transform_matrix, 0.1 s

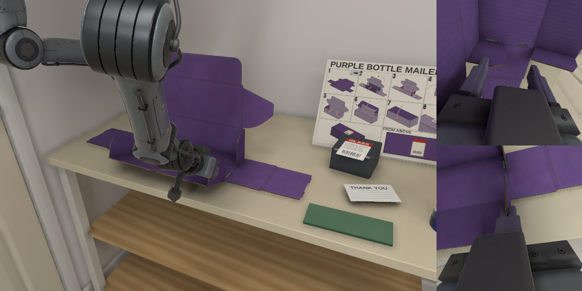R 162 -187 75, 77 -2 -64, -2 -100 0, 2. L 311 169 121, -10 1 -99, -99 4 10, 68. Base. Camera -510 -564 567, 78 41 -47, 45 -89 -3
right matrix: 0.642 -0.025 0.766 0.162 -0.017 -1.000 -0.018 -0.187 0.766 -0.001 -0.643 0.075; gripper: 0.002
left matrix: -0.042 -0.994 -0.100 0.311 -0.999 0.041 0.005 0.169 -0.001 0.100 -0.995 0.121; gripper: 0.068
base: 0.000 0.000 0.000

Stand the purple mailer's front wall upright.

right matrix: 0.763 -0.033 0.645 0.175 -0.026 -0.999 -0.020 -0.189 0.646 -0.001 -0.764 0.083; gripper: 0.000
left matrix: -0.039 -0.991 -0.124 0.307 -0.999 0.039 0.006 0.168 -0.001 0.125 -0.992 0.114
